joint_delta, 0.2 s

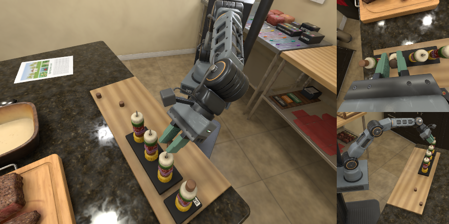R joints -15 37 62 -39 51 -119, 715 76 218, 62 -35 -70, -49 -87 0, 20. Torso joints 495. Base. Camera 908 151 552, -62 -27 -74, -45 89 5

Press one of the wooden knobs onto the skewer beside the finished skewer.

R506518476506501489480 B500500500
